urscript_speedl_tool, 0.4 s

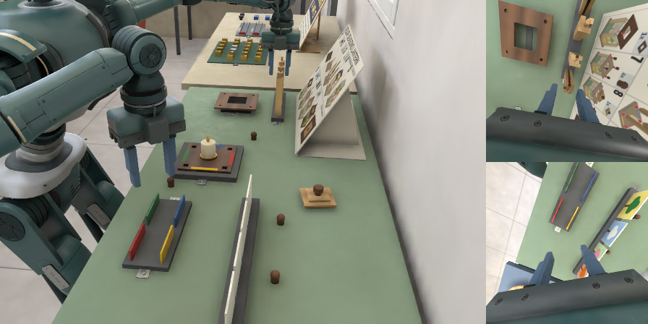R -147 404 651, 0 100 1, 83 -1 56, 52. L 114 462 1337, 0 100 1, 99 0 -11, 36. Base. Camera 621, 0 51 86, 100 -1 0

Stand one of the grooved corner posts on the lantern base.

speedl(in_tool([-0.002, -0.002, 0.002, 0.00, 0.00, 0.00]), a=5) # right
rq_move(135) # right
speedl(in_tool([0.000, 0.000, 0.007, 0.00, 0.00, 0.00]), a=5) # left
rq_move(171) # left
set_base([0.000, 0.000, 0.000])
